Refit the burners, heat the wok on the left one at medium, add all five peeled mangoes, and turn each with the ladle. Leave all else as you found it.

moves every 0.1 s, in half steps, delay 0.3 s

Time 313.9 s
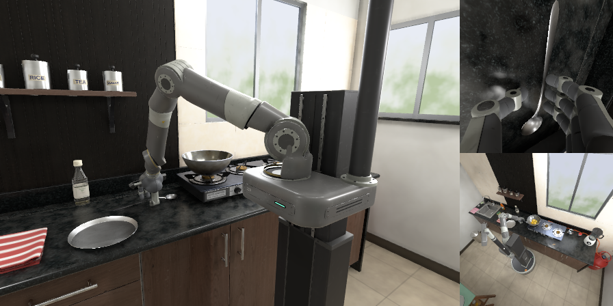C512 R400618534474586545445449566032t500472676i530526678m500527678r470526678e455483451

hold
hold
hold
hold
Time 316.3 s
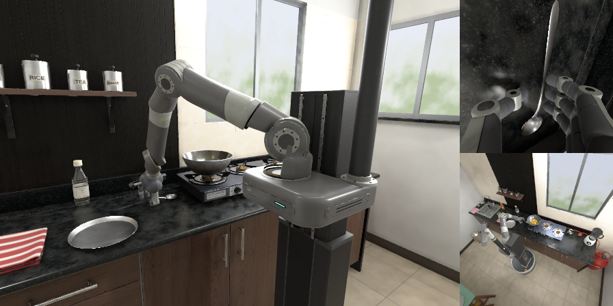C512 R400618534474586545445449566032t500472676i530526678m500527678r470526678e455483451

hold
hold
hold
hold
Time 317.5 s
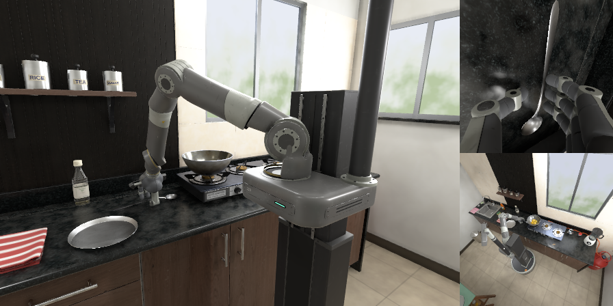C512 R400618534474586545445449566032t500472676i530526678m500527678r470526678e455483451

hold
hold
hold
hold
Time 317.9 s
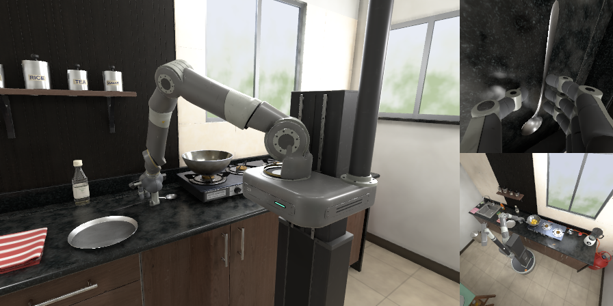C512 R400618534474586545445449566032t500472676i530526678m500527678r470526678e455483451

hold
hold
hold
hold
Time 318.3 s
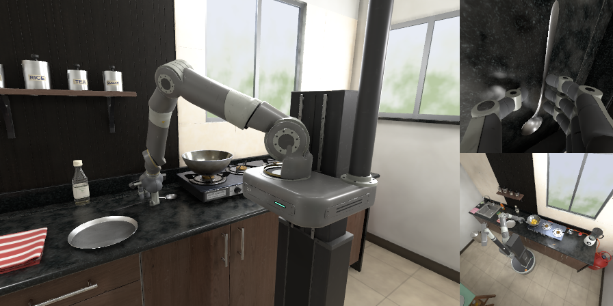C512 R400618534474586545445449566032t500472676i530526678m500527678r470526678e455483451

hold
hold
hold
R488504510498512500500
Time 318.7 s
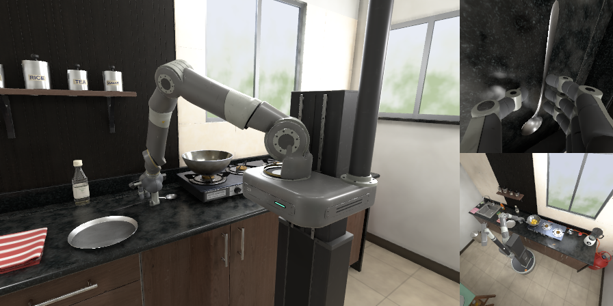C512 R400618534474586545445449566032t500472676i530526678m500527678r470526678e455483451

R476508517496520500500
R472508515498518500500
R480508515500514500500t500501500i500498500m500497500r500498500
R490512512t500503499
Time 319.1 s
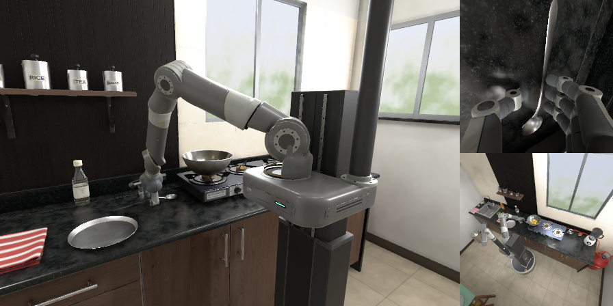C512 R399618535476586545448449569032t500472676i530526678m500527678r470526678e453485449

R496514506500502500500t500509498i500495499m500495499r500495499
Rt500516495i500490497m500491497r500490497
R502508502t500517494i500489497m500489497r500489497
R502504502t500518492i500488496m500488496r500488496
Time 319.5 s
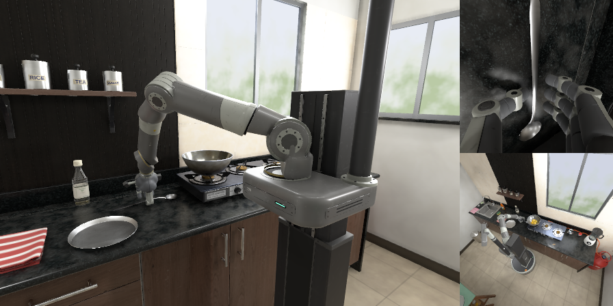C512 R395620538481587546455450574026t500475674i530525678m500525678r470525678e448494444

R502502500t500512495i500491498m500491498r500491498
R500504500t500514494i500491497m500490497r500489497
Rt500509496m500491497r500491497
Rt500510497i500491498m500489497r500490497
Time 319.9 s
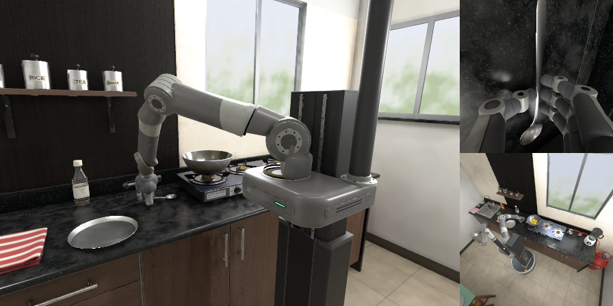C512 R395621538481587546455450574003t500490670i530516675m500517676r470516676e448495445

Rr500489497
Rt500511496i500490497m500488496r500489496
Rt500513494i500489496m500487495r500487495
Rt500514494i500488496m500486495
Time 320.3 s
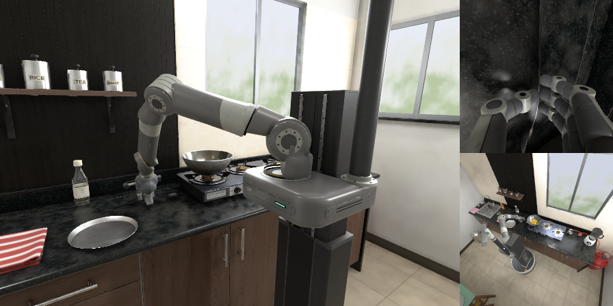C512 R395621539480586547455450574000t500493669i530514675m500515676r470514676e448495445

Rr500486495
hold
hold
hold
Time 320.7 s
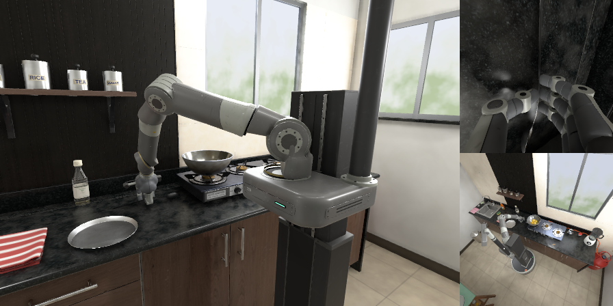C512 R395621539480586547456450574000t500493670i530513676m500514677r470514676e448495445

hold
hold
hold
hold
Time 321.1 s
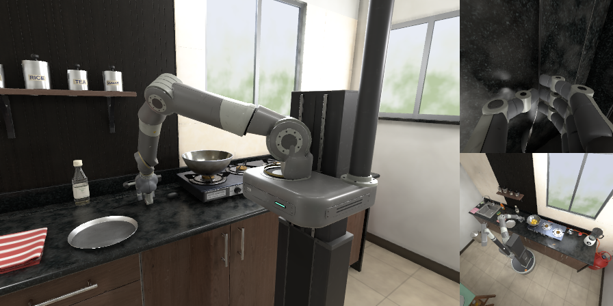C512 R395621539480586547456449574000t500493670i530513677m500514677r470514677e448495445

R502506498
R502494498
R500480496
R496462492t500515493i500487495m500485494r500486494
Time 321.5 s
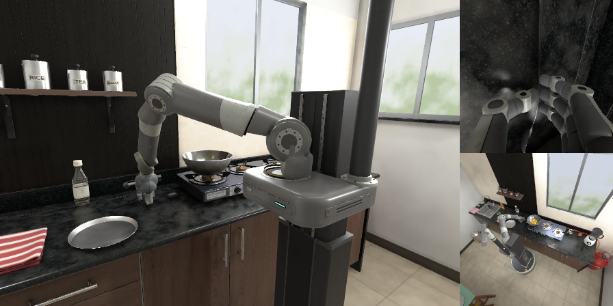C512 R395621539480586547456449574000t500493671i530513677m500514677r470514677e448495444

R494450488
R494452484
R492460484
R496476490
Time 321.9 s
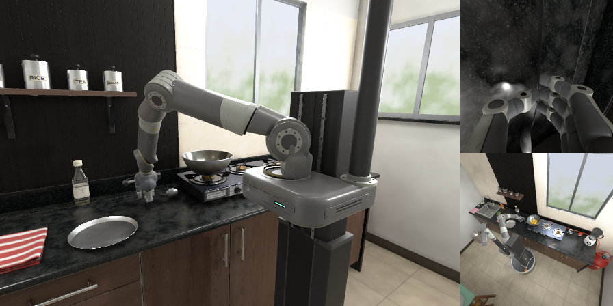C512 R394616538480586546455450574000t500494670i530512677m500513677r470512676e449492443

hold
hold
hold
hold
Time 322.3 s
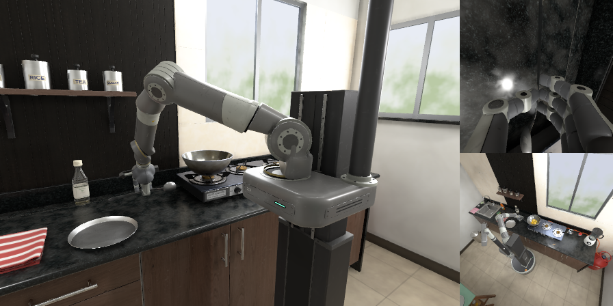C512 R393608534480586546456450574000t500494671i530512677m500512677r470511676e450487438

hold
hold
Rt500514494i500487494
hold
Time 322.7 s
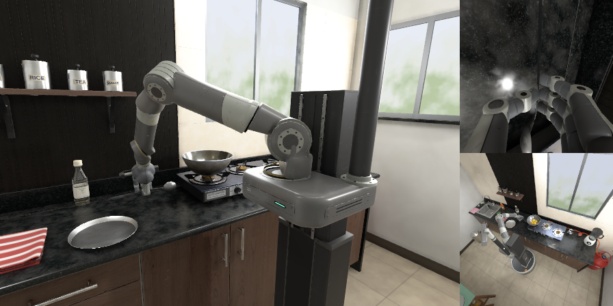C512 R393608535481586546455450574000t500494671i530512677m500512677r470511676e450487438

hold
hold
hold
hold
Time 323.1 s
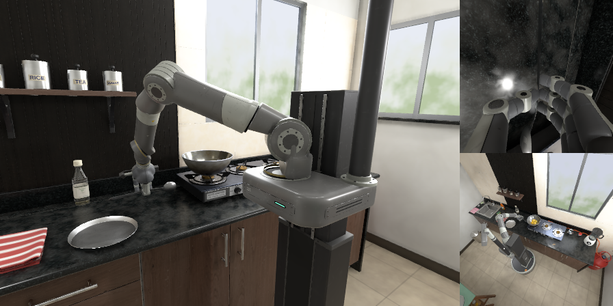C512 R393608535481586546455450574000t500494671i530512677m500512677r470512677e450487438

hold
hold
hold
hold
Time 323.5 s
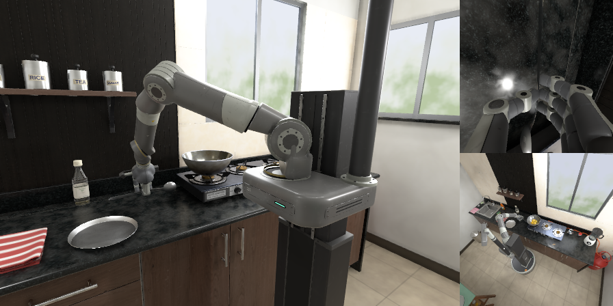C512 R393608535481586546455450574000t500494671i530512677m500512677r470512677e450487438

hold
hold
hold
hold
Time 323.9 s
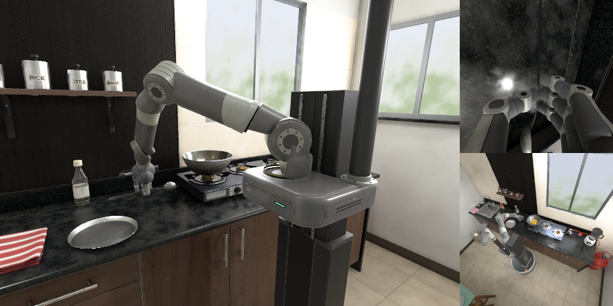C512 R393608535481586546455450574000t500494671i530512677m500512677r470512677e450487438

hold
hold
hold
Ri500486494m500485493r500487494
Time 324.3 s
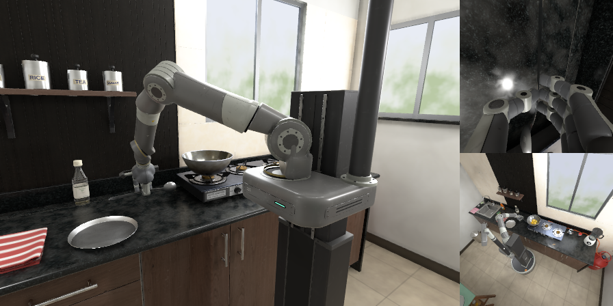C512 R393608535481586546455450574000t500494671i530512677m500512677r470512677e450487438

hold
hold
hold
hold
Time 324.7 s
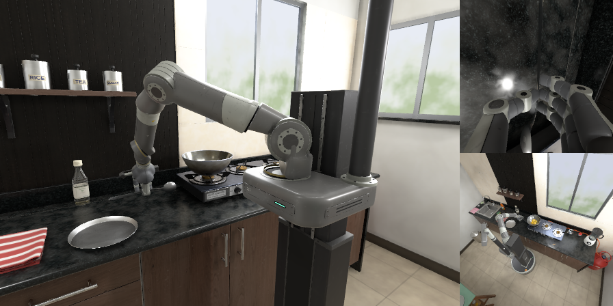C512 R393608535481586546455450574000t500494671i530512677m500512677r470512677e450487438

hold
hold
hold
hold
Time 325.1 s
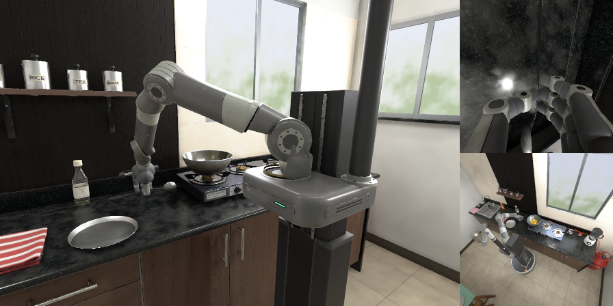C512 R393608535481586546455450574000t500493671i530512677m500512677r470512677e450487438

hold
hold
hold
hold
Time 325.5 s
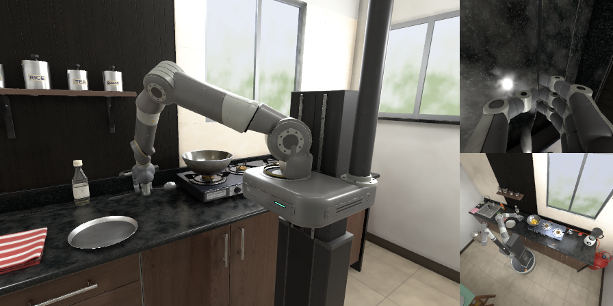C512 R393608535481586546455450574000t500493671i530512677m500512677r470512677e450487438

hold
hold
hold
hold
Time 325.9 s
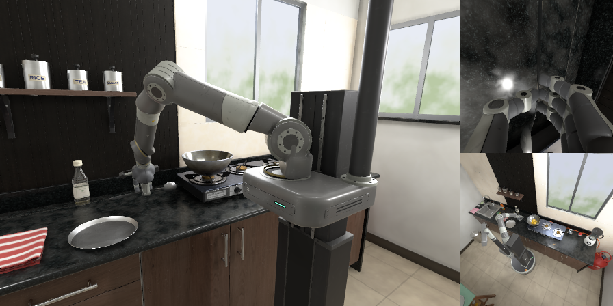C512 R393608535481586546455450574000t500493671i530512677m500512677r470512677e450487438

Rt500513494
hold
hold
hold
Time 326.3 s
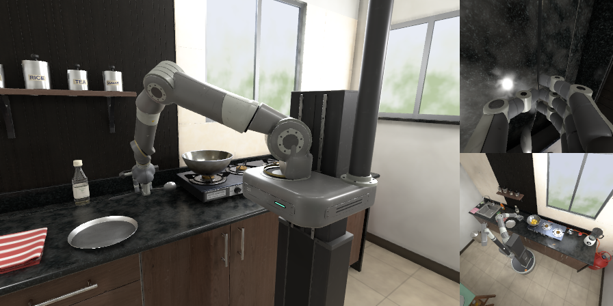C512 R393608535481586546455450574000t500493671i530512677m500512677r470512677e450487438

hold
R498472496
R498442490
R500416486
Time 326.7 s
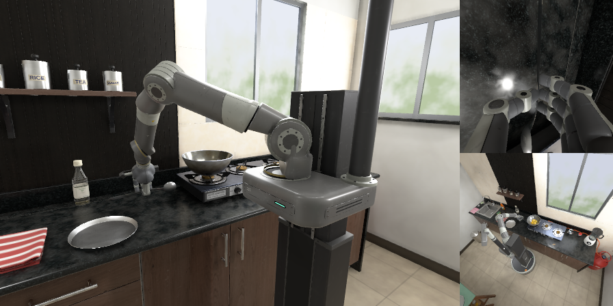C512 R393608535481586546455450574000t500493671i530511677m500512677r470512677e450487438

R502398488500502500500
R506384496496514500500
R514376502490528502500e517468464
R520372509488536504500
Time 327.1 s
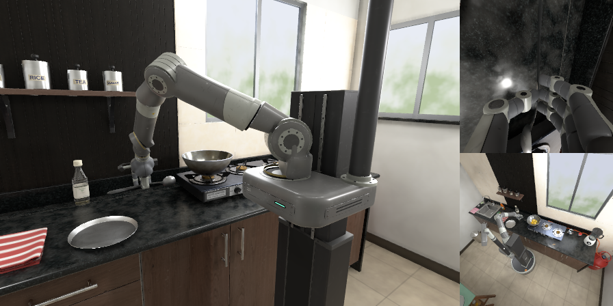C512 R393597533480586546456450574000t500493671i530511677m500512677r470512677e453480434

R526372515488540506500
R545380527486544506500
R565392538486548506500
R587418550488548510500
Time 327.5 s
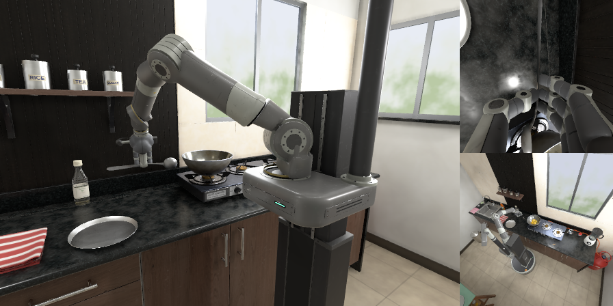C512 R396570533486589544471454584000t500493671i530511677m500512677r470512677e458471428

R603442557492544512500
R612466561494540512500
R616484561494538512500
R616494563494538512500e517488538
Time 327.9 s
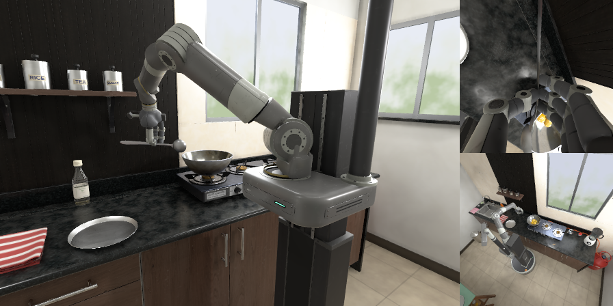C512 R410547540494592539505462592000t500493671i530511677m500512677r470512677e463464430

R616498561494536510500e515492542
R614498559494532508500e519492547
R612498559496528508500e521492551
R614498561496528510500e523494555
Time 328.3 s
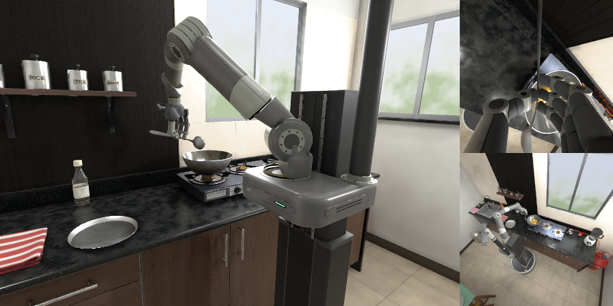C512 R435542554496593535536468588000t500493671i530511677m500512677r470512677e469458438

R614498561496532510500
R605498555496534510500
R587498546496532510500t500512495i500486493m500484492
R559498530498524508500
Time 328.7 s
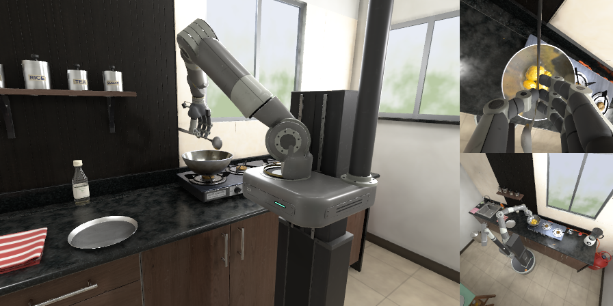C512 R461542568497595532558475578000t500493671i530511677m500512677r470512677e474457449

R536500517502516506500
R516500506502508502500
hold
hold
